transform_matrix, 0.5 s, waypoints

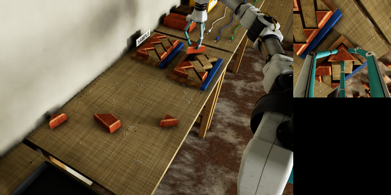R 578 -667 92, -1 0 -100, -94 -35 0, 41, tips 0 -24 200, 23 14 201, -25 17 201. Base. Camera 110 427 774, 43 -59 -69, -81 -59 0
matrix: 0.354 -0.935 -0.006 0.578 -0.935 -0.355 0.004 -0.667 -0.006 0.004 -1.000 0.092; gripper: 0.041; thumb: 0.000 -0.024 0.200; index: 0.023 0.014 0.201; middle: -0.025 0.017 0.201
base: 0.000 0.000 0.000

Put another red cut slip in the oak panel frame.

matrix: 0.351 -0.936 -0.004 0.579 -0.936 -0.351 -0.002 -0.668 0.000 0.004 -1.000 0.083; gripper: 0.026; thumb: 0.000 -0.006 0.195; index: 0.006 0.002 0.196; middle: -0.008 0.003 0.196
